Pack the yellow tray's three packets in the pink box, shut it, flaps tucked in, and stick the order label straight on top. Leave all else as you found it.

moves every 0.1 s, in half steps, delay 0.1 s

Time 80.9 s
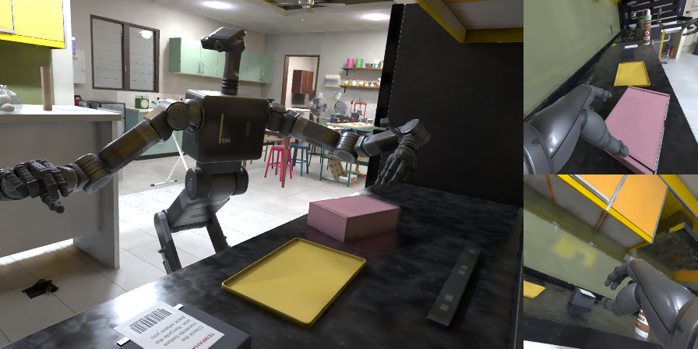C513 R409559411575541448524410463022t515528625i524565625m506566625r490540566l479539559e376572517 L597560503451586490514519597096t515512623i524394624m507395625r490460566l479461560e594549596

hold
R503496503
hold
hold
R503496503 L502498505
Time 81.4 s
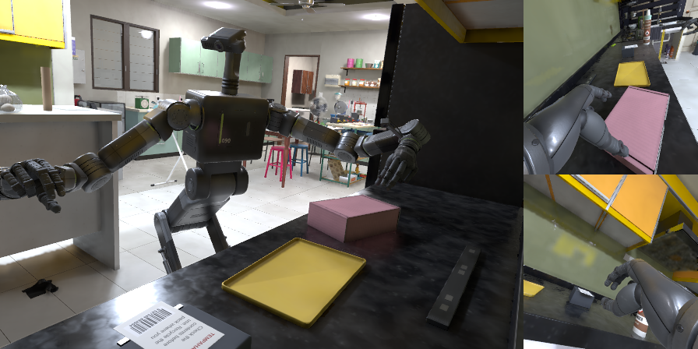C513 R409559411575541448524410463022t515528625i524565625m506566625r490540566l479539559e376572518 L597560503451586490514519597096t515512623i524394624m507395625r490460566l479461560e594549596

R505496504
hold
hold
L501500503
hold
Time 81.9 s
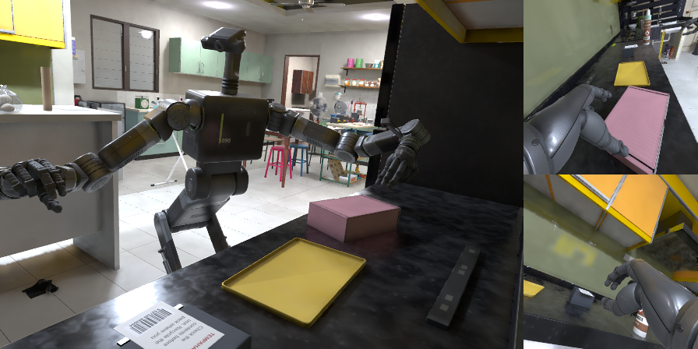C513 R409559411575541448524410463022t515528625i524565625m506566625r490540566l479539559e375573518 L597561503451586490514519597096t515512623i524394624m507395625r490460566l479461560e594549596

B500499501
B501494507
B503483519
B505470533
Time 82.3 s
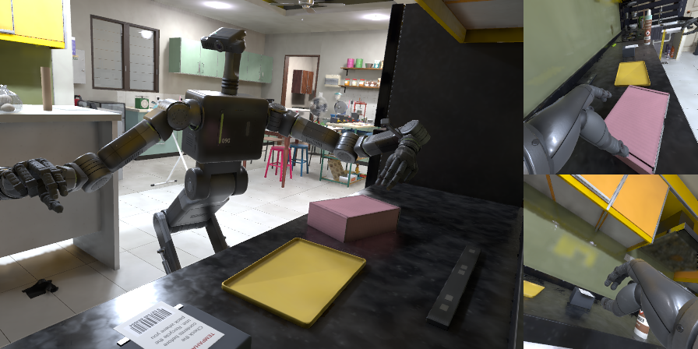C513 R413558408576541450525410464022t515528625i524565625m506566625r490540566l479539559e375573513 L598561505451586489511519597096t515512623i524394624m507395625r490460566l479461560e592549597

B507458545
B509450553
B511445560
B511443563
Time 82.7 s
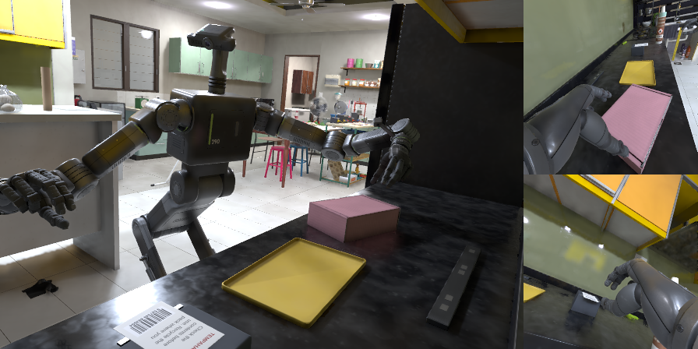C513 R428558386583541462530410468022t515528625i524565625m506566625r490540566l479539559e376573484 L597560510453586482496519598096t515512623i524394624m507395625r490460566l479461560e577549600

B511445561
B510448558
B509455551
B507463541
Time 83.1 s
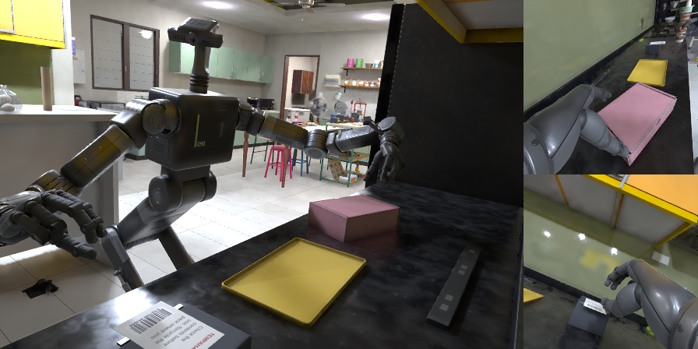C513 R450559364588541477535410473022t515528625i524565625m506566625r490540566l479539559e382573453 L595561516457587474479519596096t515512623i524394624m507395625r490460566l479461560e560549602

B505474528
B502487514
hold
hold
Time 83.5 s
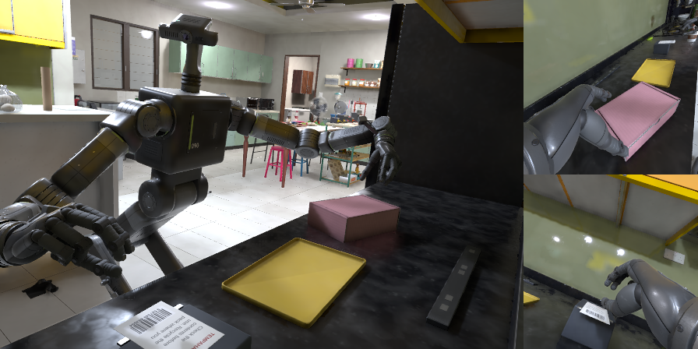C513 R458559358589541482537410475022t515528625i524565625m506566625r490540566l479539559e385573444 L595561517458586472474519595096t515512623i524394624m507395625r490460566l479461560e555549602

hold
hold
hold
hold
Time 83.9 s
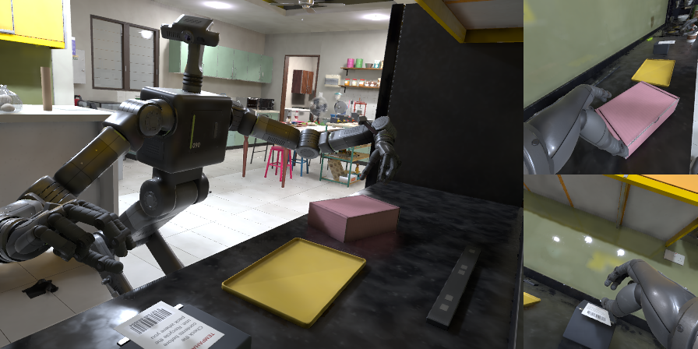C513 R458559359589541482536410475022t515528625i524565625m506566625r490540566l479539559e385573444 L595561518458586472474519595096t515512623i524394624m507395625r490460566l479461560e555549602

hold
hold
hold
hold
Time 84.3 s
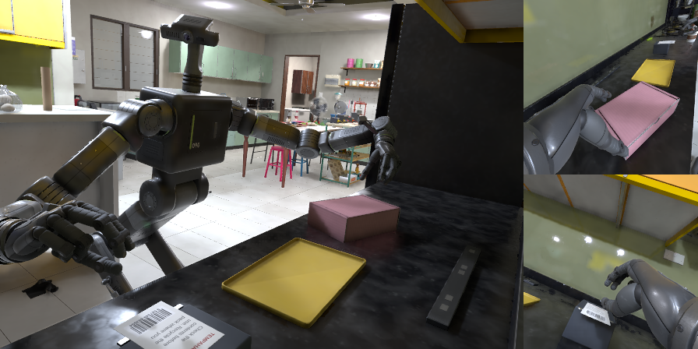C513 R458559359589541481537410475022t515528625i524565625m506566625r490540566l479539559e385573444 L595561518458586472474519595096t515512623i524394624m507395625r490460566l479461560e555549602

R499504502
R499544502
R502582501t500502500i500498500m500498501
R513588495t500504499m500499500
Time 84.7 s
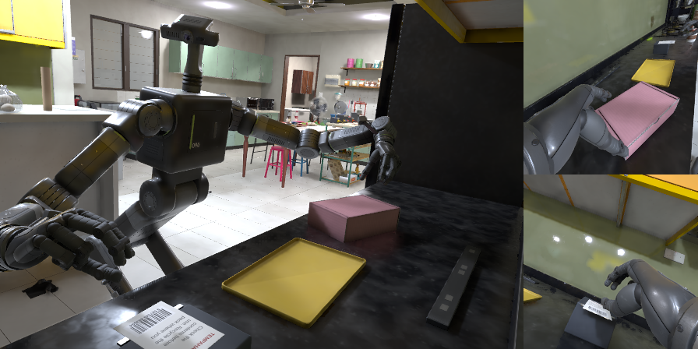C513 R458567359589541481537410475022t515529625i524565625m506565625r490540566l479539559e387575445 L595561518458586472474519595096t515512623i524394624m507395625r490460566l479461560e555549602

R526562485t501509498i499496499m500497499r500500498l500500498
R537530479t500501500i500499500m500499500r501500500l500499500
R540508478t500500501i500498500m500498500
R529498484t499501501i501497501m500496501r500500501
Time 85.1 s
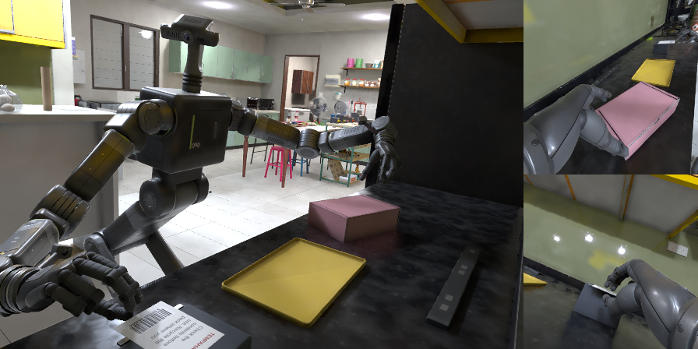C513 R465575355589541482536410475015t515533624i523562625m506563625r490540566l478539559e396576441 L595561518458586472474519595096t515512623i524394624m507395625r490460566l479461560e555549602

R514496493t500503500i500495500
Rt500505500i500495500m500495500
R499496502t500505500i500494500m500494500
Ri500495500
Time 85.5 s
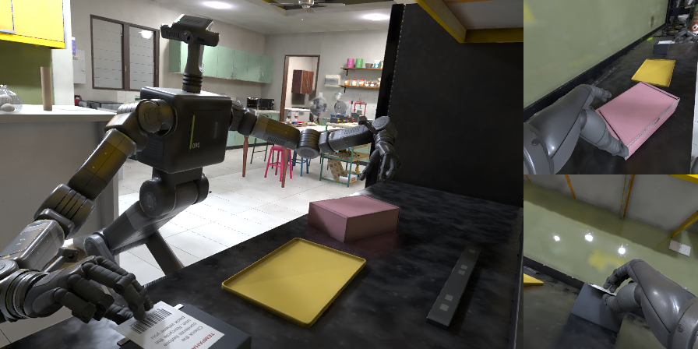C513 R466575353589541482536410475005t515537624i524557626m506557626r490540566l478539559e398575440 L595561518458586472474519595096t515512623i524394624m507395625r490460566l479461560e555549602

Rt500505500i500494500m500495500
Rt500505500m500500499
R502488501t500502499i499498499m500497498
R507470499t501506497i499497498m500495497r500500498l501501499
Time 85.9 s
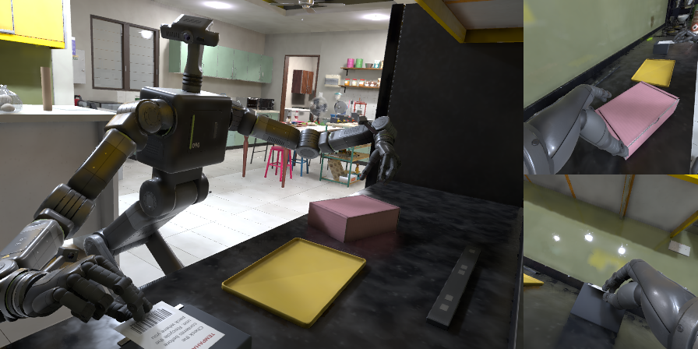C513 R466575353589541481537410475000t515539625i524553626m506556625r490540566l478539559e398575440 L595561518458586472474519595096t515512623i524394624m507395625r490460566l479461560e555549602

R511448496497498497500t501511495i498495497m500494497r500500497l501501497
R510434498491498490500
R507426503487500479500i499494498m500497499r500500497l501500497
R509422515480502470500t500505498i499496498m500499500r500500497e530520506
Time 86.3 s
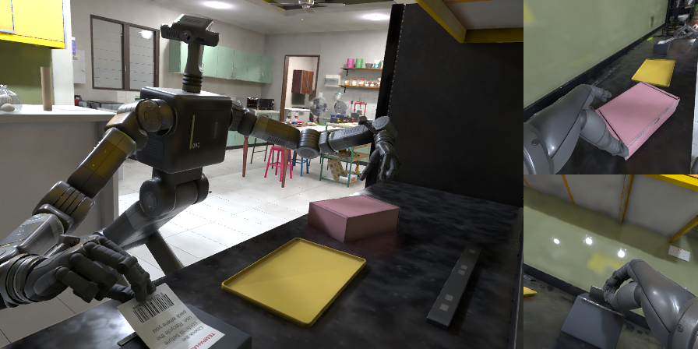C513 R469564352592535480531407480000t515541623i523552625m507553624r490540563l479539556e399573438 L595561518458586472474519595096t515512623i524394624m507395625r490460566l479461560e555549602

R522434540482504471500l500500498e526544526
R543458573486506481500i499497499r500500497l500500498e508564551
R544482575495506491500t501507498m499497499l500501498
R524490550t500506498m499498499r500501497l500501498
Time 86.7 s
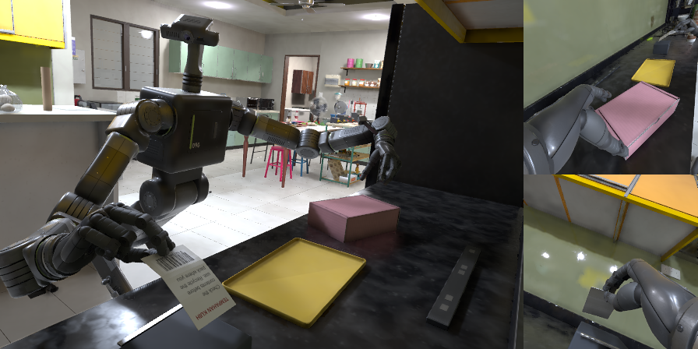C513 R475555363595520475518402488000t515541623i523552625m507554625r490540560l479540554e401583446 L595561518458586472474519595096t515512623i524394624m507395625r490460566l479461560e555549602

Rl500501498
R499498502r500501498
Rr500501499l500501499
R505498509
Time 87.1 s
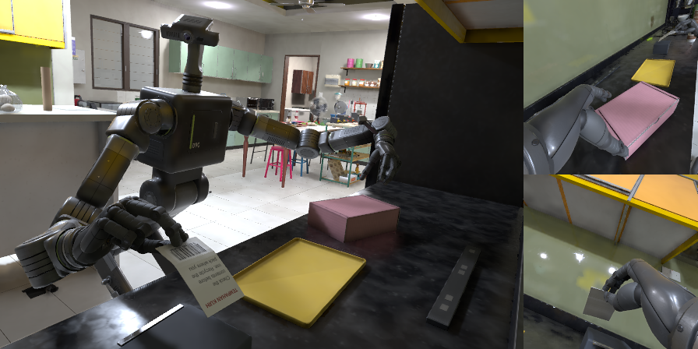C513 R476554364595520474517402487000t515541623i523552625m506554625r490541557l478541552e400584447 L595561518458586472474519595096t515512623i524394624m507395625r490460566l479461560e555549602

R525498543498502499500
R549498584498506499500m500498500r499501499
R562498609500508500500
R565496613500510500500e491546566
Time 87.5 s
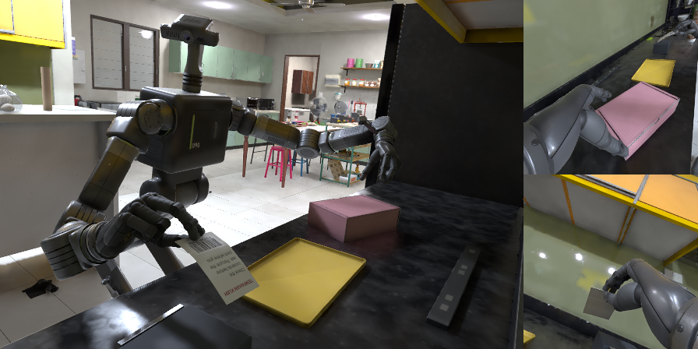C513 R484555377594520471517402487000t515541623i523552625m506554625r490542557l478541551e399590455 L595561518458586472475519595096t515512623i524394624m507395625r490460566l479461560e555549602

R564496610500508500500e498540560
R564498610498508499500m500498499r500501500e500534555
R564498610498508499500m500497498e497526547
R564498610500508500500m500498499e500520541
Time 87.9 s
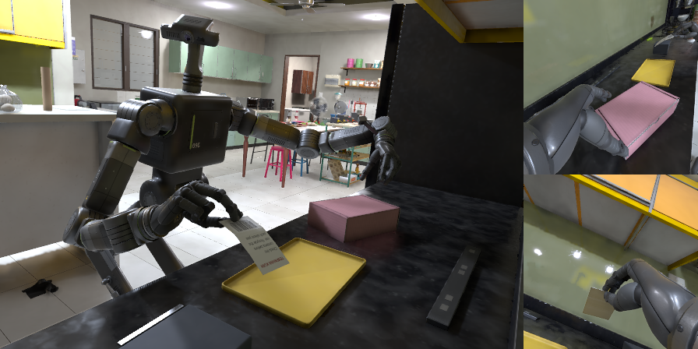C513 R497555397592520465516402487000t515541623i523552625m506554625r490543557l478541551e398597466 L595561518458586472474519595096t515512623i524394624m507395625r490460566l479461560e555549602

R564498610500508500500e504516532
R565498611500508500500m500498499
R565500611498508499500r500500499
R563498608498508499500
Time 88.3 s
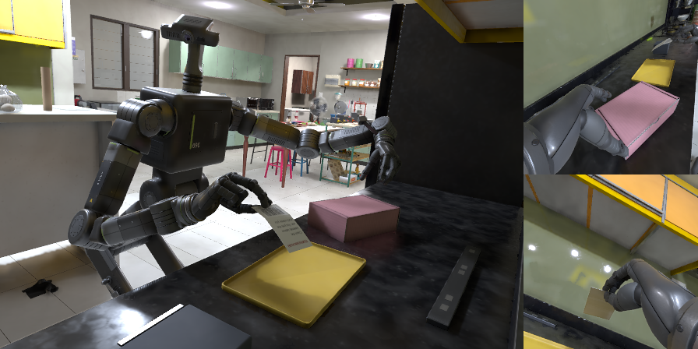C513 R510555418590520460515402486000t515541623i523552625m506554625r490543556l478541551e399600471 L595561518458586472474519595096t515512623i524394624m507395625r490460566l479461560e555549602

R564498610501508498500
R564498610500508500500
R564500608500508500500t500507498m500497499
R564500608500508500500t501508497i499495498e570524550
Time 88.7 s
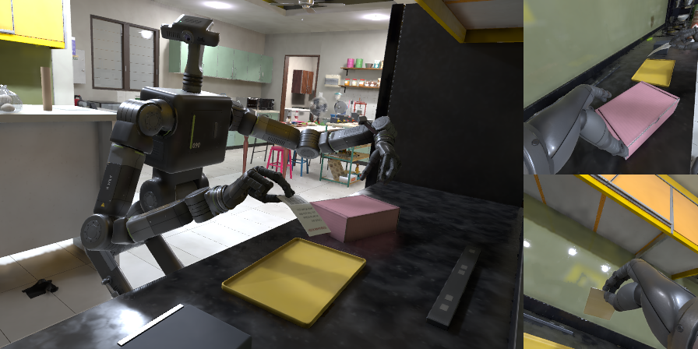C513 R523555439587519455514402485000t515541623i523552625m506554625r490543556l478541551e408603476 L595561518458586472474519595096t515512623i524394624m507395625r490460566l479461560e555549602

R564500608500508500500t500505499i499497499m500498499e572522559
R564498608500508500500e571512543
R563500608500508500500e572504520
R563498608500506500500t500506498m499497499e576496500
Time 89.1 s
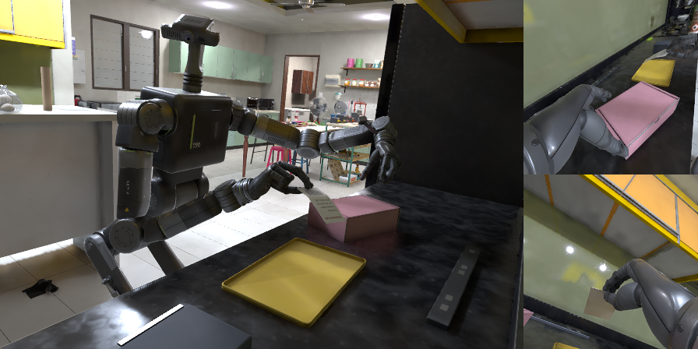C513 R537555460584519450513402484000t515541624i523552625m507554625r490543556l478541551e423606485 L595561518458586472474519595096t515512623i524394624m507395625r490460566l479461560e555549602

R563500608500506500500t500507497i499495498m499497498e583490494
R563498608500508500500t501509497m500496498e593482496
R564500610500508500500t501508497m500496498e598478505
R564500608500508500500t501509497e596478535
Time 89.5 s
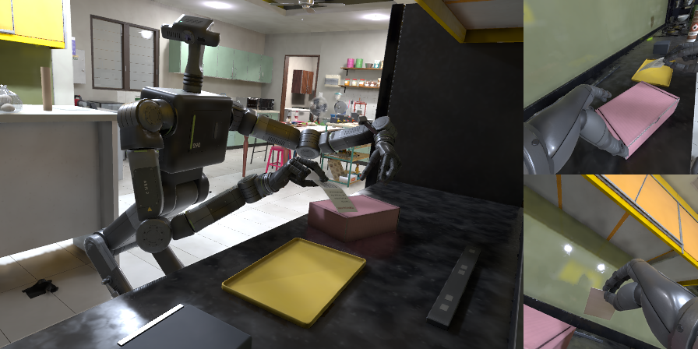C513 R550555480581519445512402483000t515541624i523552625m506554625r490543556l478541551e440604484 L595561518458586472474519595096t515512623i524394624m507395625r490460566l479461560e555549602

R569502604502506501500e595474547
R573506599502504501500e600462536
R578512586500502500500e603448514
R576516567e599442503
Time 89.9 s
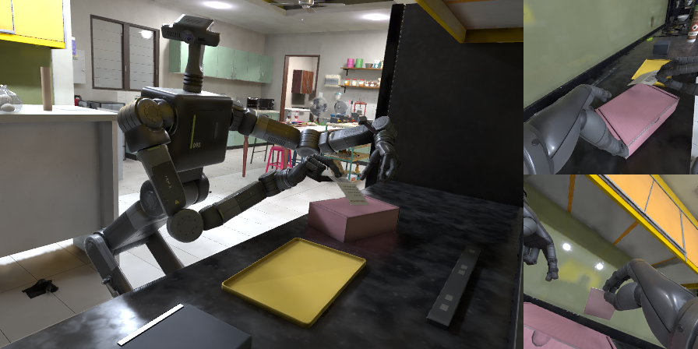C513 R565557500579519442511402483000t515541624i523552625m506554625r490543556l478541551e459597491 L595561518458586472474519595096t515512623i524394624m507395625r490460566l479461560e555549602

R554510541e570454500
R528504521e539472500
R508500508e515488500
Rt500505498i500497499m500497499e506496501
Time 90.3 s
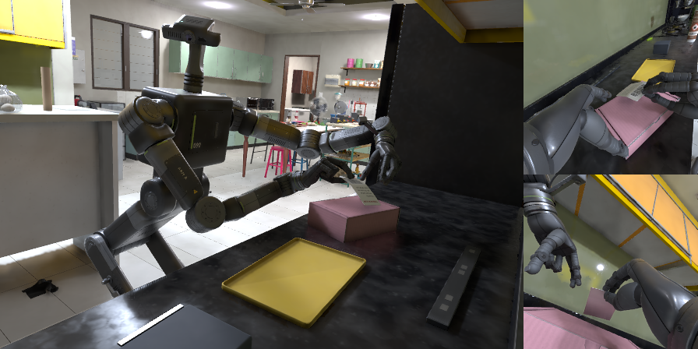C513 R573559505579519442511402483000t515541624i523552625m506554625r490543556l478541551e469590490 L595561518458586472474519595096t515512623i524394624m507395625r490460566l479461560e555549602

hold
hold
hold
hold
hold
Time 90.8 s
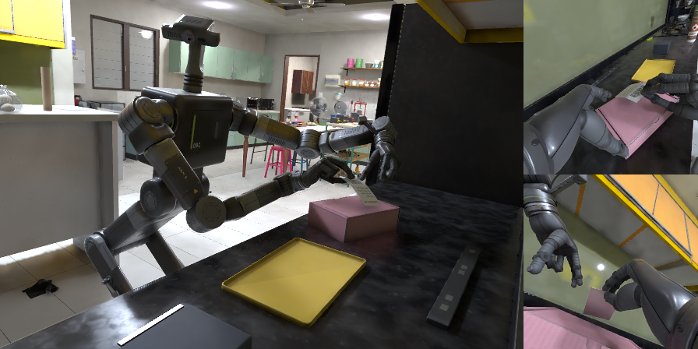C513 R573559505579519442511402483000t515541624i524552625m506553625r490543556l478541551e469590490 L595561518458586472474519595096t515512623i524394624m507395625r490460566l479461560e555549602

R495498496
hold
R495498496
R496498498
hold
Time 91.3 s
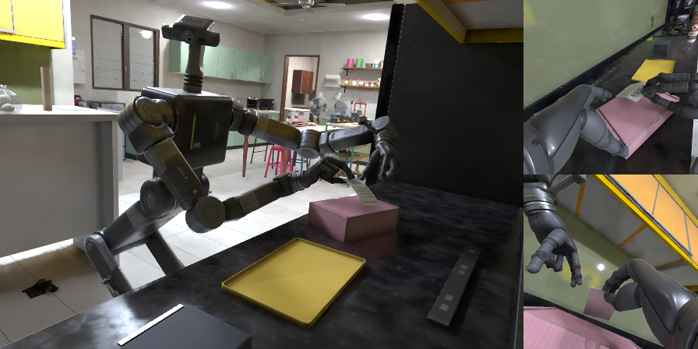C513 R572559505579519442511402483000t515541624i524552625m506553625r490543556l478541551e469590490 L595561518458586472474519595096t515512623i524394624m507395625r490460566l479461560e555549602

hold
R496512505509506489500e512492512 L477506488
R494526508516510478500e520486519 L456516475
R493534510516506483500e520486513 L443522467
R492532508513502495500e513490499 L444522467
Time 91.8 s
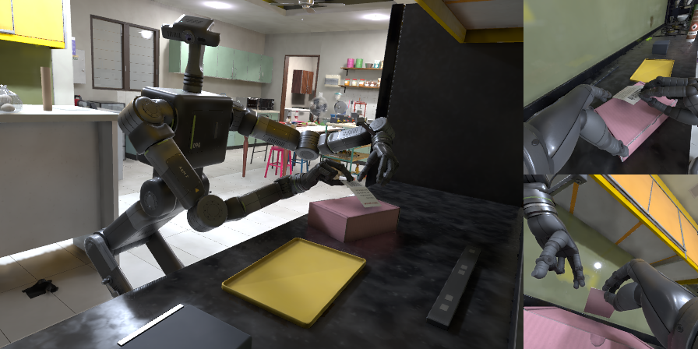C513 R572562506578516440502403476000t515541624i524552625m506553625r490543556l478541551e471589492 L590563515458586472475519595096t515512623i524394624m507395625r490460566l479461560e554552603

R491526505517498507500e508492492 L448520469
R494518504522498514500e508490492 L455520474
R495510502525496517500e510488491 L465524476
R495506502523496517500e511488490 L473532477
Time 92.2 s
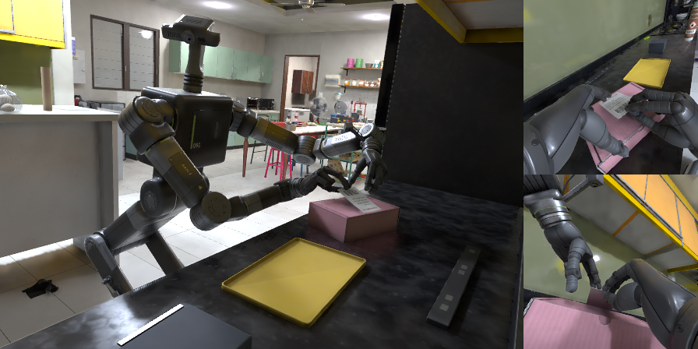C513 R571568507578527443507407465000t515541624i524552625m506553625r490543556l478541551e473587490 L581568510458586472474519595096t515512623i524394624m507395625r490460566l479461560e552557605

R497502501517498512500 L478540475
L482538477
R498498499502500501500 L487532484
L494520493
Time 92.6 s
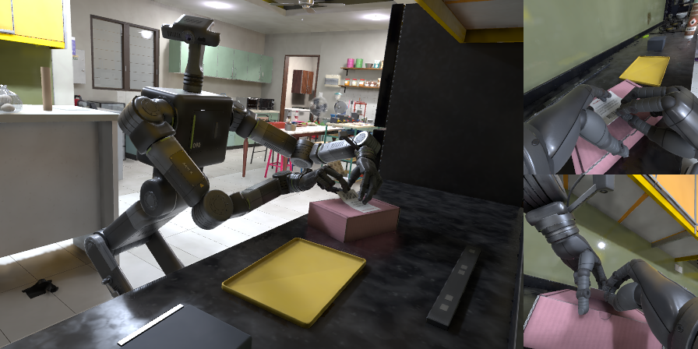C513 R571569507576537448513411456000t515541624i524552625m506553625r490543556l478541551e474586489 L577575505458586472475519595096t515512623i524394624m507394625r490460566l479461560e550561603

L496514498
Lm498501501
hold
Rt501504499i499498499m500498499 Lm497501501
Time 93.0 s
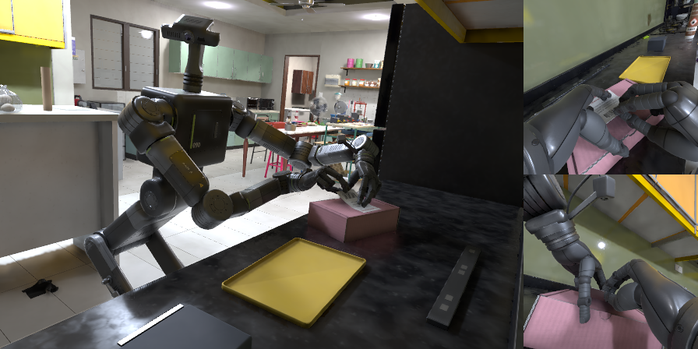C513 R571569508577537448513411456000t514541624i524552625m506554625r490543556l478541551e473586489 L577576505459586470474521594096t515512623i524394624m509393624r490460566l479461560e550562603

Rt500501500i500499500m500499500 Lm496502502
Rt500499500i500501500m500501500 Lt500499500
Rt500499500i500501500m500502500 Lm495502502
Rt500498500i500502500m500502500
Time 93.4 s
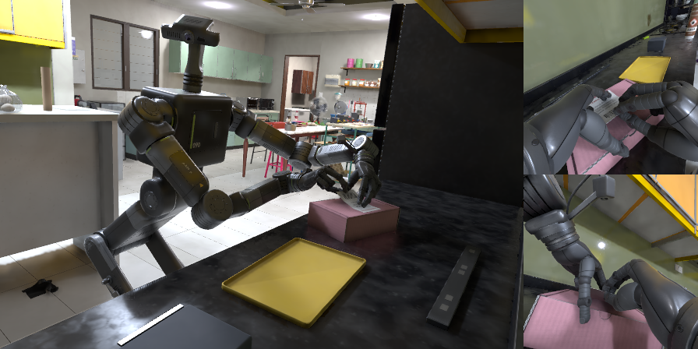C513 R571569508577537448513411456000t515540624i524552625m507554625r490543556l478541551e473586489 L577576505459586469474521594096t515512623i524394624m508393625r490460566l479461560e550562603

Rt500497500i500503500m500503500
Rt500493500i500508500m500506500r500499501l500499501 Lt500499500m496502501
Rt500492500r500497503l500499504
Rt501493500i500506500r500498506l500499503 Lm496503501
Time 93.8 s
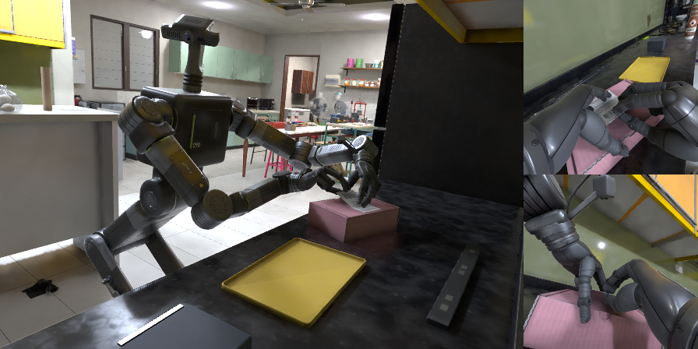C513 R571569507577537448513411456008t514535624i524557625m507559625r490542557l478541552e473586489 L577576505459586469475522594096t515511623i524394624m507394625r490460566l479461560e550562603

Rt501495500l501499506
Rt501497500r500500503l501499504 Lm495503501
Rt502498500r500500502l501499504
Rr500500502 Lt500499500
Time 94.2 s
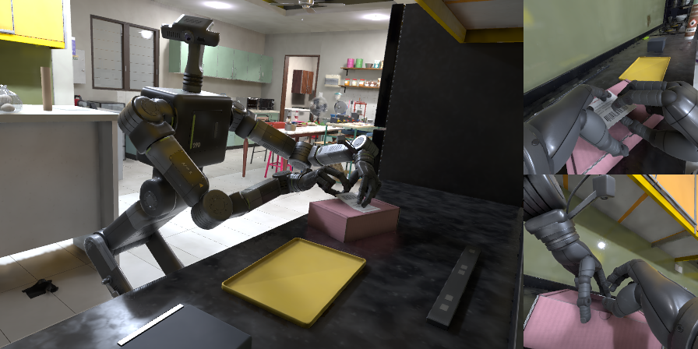C513 R571569507577537448513411456018t514528624i524561625m507561625r490540562l478539558e473586489 L577576505459586469475522594096t515511623i524394624m507394625r490460566l479461560e550562603

Rt502500501r500500502 Lt500498500
R497498501t502501501r500500502 Lt500497500
R493496506r500500502e505496498 Lt500496501
R491496511t502502500e508492497
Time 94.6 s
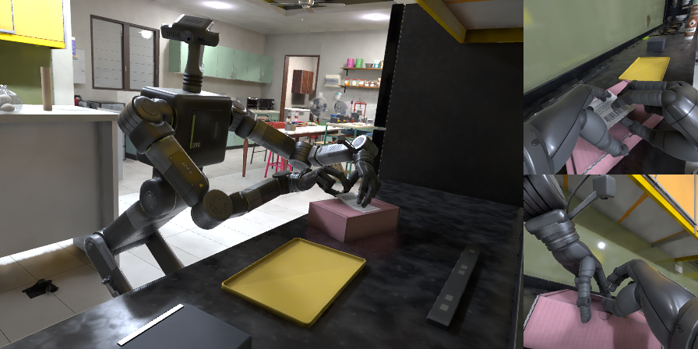C513 R570569508577537448513411456018t515528625i524561625m507561625r490540565l479539559e474586489 L577576505459586469475522594096t515510622i524394624m506394625r490460566l479461560e550562603

R490494513e511490496
R490496513t501503500e508490497
R494498504t499503500
hold
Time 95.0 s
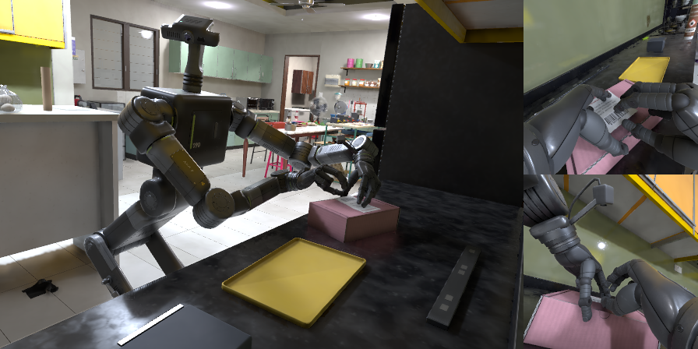C513 R569569510577537448513411456016t516531625i524561625m507561625r490540566l479539559e475584488 L577576505459586469475522594096t516509623i524394624m506393625r490460566l479461560e550562603

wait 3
Lm496504502
R502500496
hold
hold
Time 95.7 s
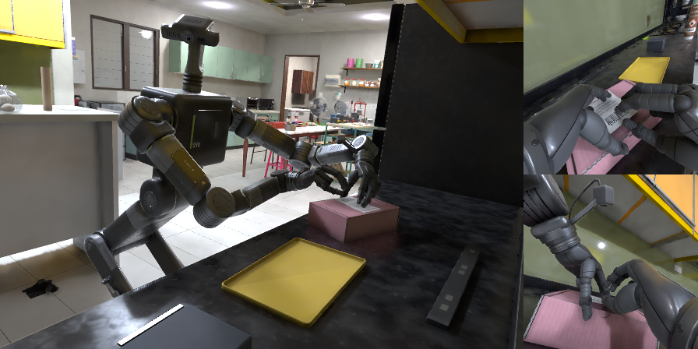C513 R569569510577537448513411456014t515532625i524561625m507561625r490540566l479539559e475584488 L577576505459586469475522594096t516509623i524394624m506394626r490460566l479461560e550562603

Lm496504501
hold
hold
Lm496505500
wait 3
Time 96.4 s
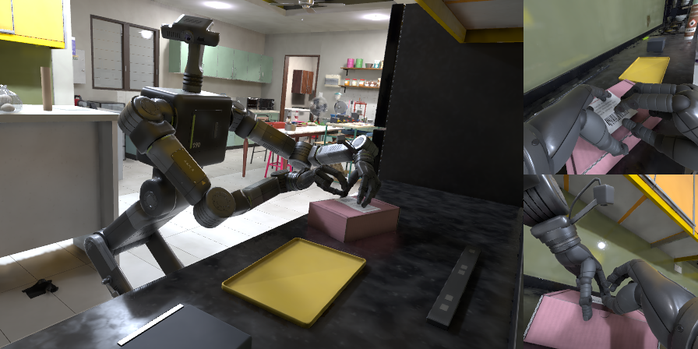C513 R569569510577537448513411456014t515532625i524561625m507561625r490540566l479539559e475584488 L577576505459586469475522594096t516510623i524394624m506394625r490460566l479461560e550562603

Lt499497501m497505502
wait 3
Lt499497500
hold
Lm497506501
Lt500497501
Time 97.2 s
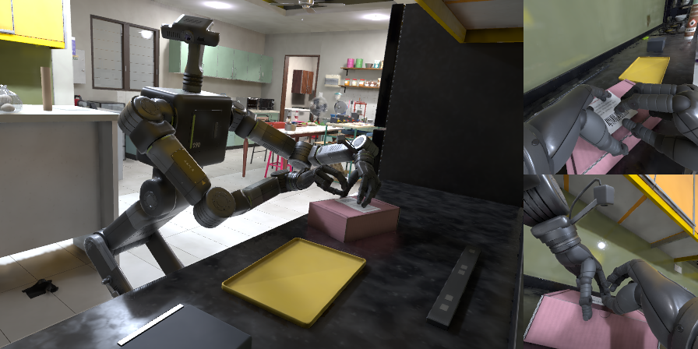C513 R569569510577537448513411456014t515532625i524561625m507561625r490540566l479539559e475584488 L577576505459586469475522594096t516510623i524394624m506394625r490460566l479461560e550562603

hold
hold
Lt499497501
hold
Lm497506502
Lt499497500
hold
hold
Lt499497501
hold
Lm496507502
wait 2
Lt499498500
Lm497507501
hold
Lt499497501
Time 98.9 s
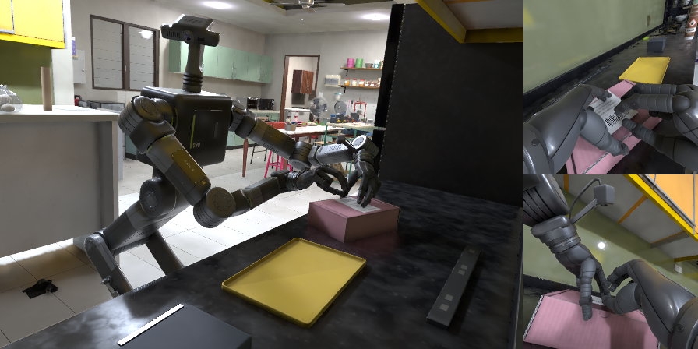C513 R569569510577537448513411456014t515532625i524561625m507561625r490540566l479539559e475584488 L577576505459586469475522594096t516509623i524394624m506394625r490460566l479461560e550562603

hold
hold
hold
Lt499497500
hold
hold
Lt499497501
hold
hold
hold
hold
Lt499497500
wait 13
Lm497507501
hold
hold
Lt498498501
hold
hold
Lm497508502
Lt499497501
Lt499497500
hold
hold
Lt499496501
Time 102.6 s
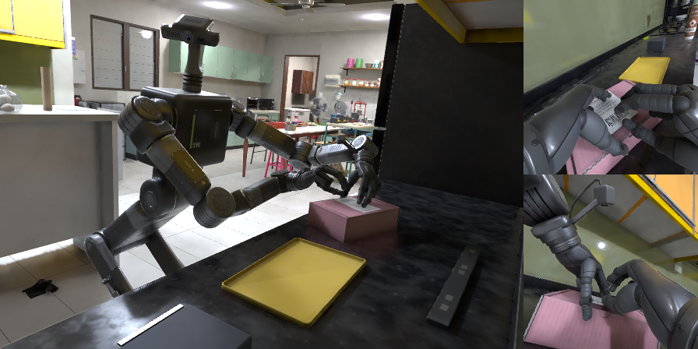C513 R569569510577537448513411456014t515532625i524561625m507561625r490540566l479539559e475584488 L577576505459586469475522594096t515510623i524394624m506394625r490460566l479461560e550562603

Lt499497501
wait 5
Lt499497500
Lm497508502
Lt499497501
hold
Lt499498501
R498498499
R492498509e507494499
R481496520t500498500i500501500m500502500e512488497
R451486507t500493500i500507500m500507500e504488471 L499504502
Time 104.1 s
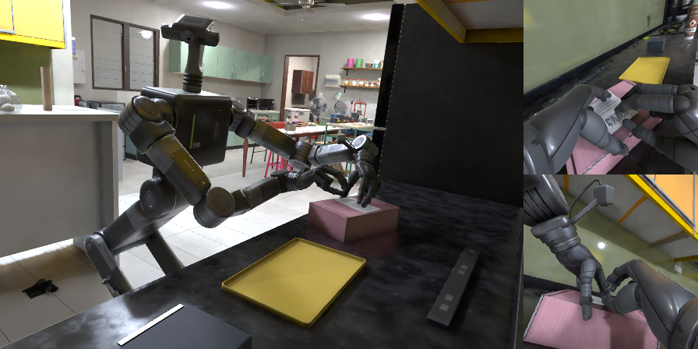C513 R568569511577537448513411456014t515532625i524561625m507561625r490540566l479539559e476583488 L577576505459586469475522594096t515510623i524394624m506394626r490460566l479461560e550562603

R421476481t500488500i500512500m500512500e483500445 L499494502
R405466453t500484500i500516500m500516500e458516432 L494484508t499497500
R405456437t500482500i500518500m500518500e437534440 L488478517
R408450430t500483500i500517500m500517500e434530441 L481486529t500499500m499504500
